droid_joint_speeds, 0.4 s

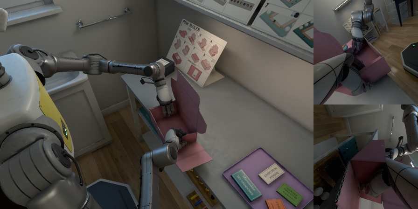R joints 11 36 -50 116 2 -38 -30, 562 -112 823, 77 -9 -63, 11 99 0, 0, tips 17 40 133, 24 54 136, 9 52 134, -11 51 130. L joints 42 38 -48 95 86 -68 -52, 582 99 828, 0 -4 -100, 16 99 -4, 22, tips 16 -35 132, 24 -73 135, 6 -74 135, -12 -73 131. Torso joints 772. Base. Camera 212 -545 1637, 32 63 -71, 86 -51 -7

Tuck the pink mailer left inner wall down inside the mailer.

[0.00, 0.00, 0.00, 0.00, 0.00, 0.00, 0.00, 1.00, 0.000, 0.000, 0.000, 0.000, 0.000, 0.000, 0.000, 0.002, 0.002, 0.001, 0.002, 0.002, -0.12, 0.00, 0.21, -0.15, 0.36, 0.04, -0.36, 1.00, 0.001, -0.012, -0.004, 0.000, 0.015, -0.004, 0.000, 0.008, -0.002, 0.000, 0.003, 0.000, 0.000, 0.000, 0.000, 0.000]
